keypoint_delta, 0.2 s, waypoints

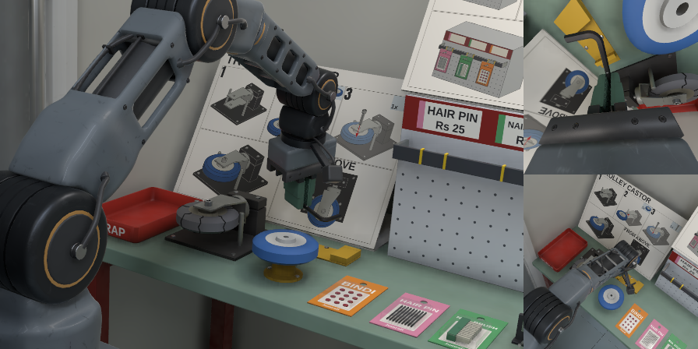R 86 425 1325, 1 97 22, -82 14 -56, 6. Camera 1342, 2 28 96, 100 -6 0

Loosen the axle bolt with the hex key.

R485488479507489524512489541
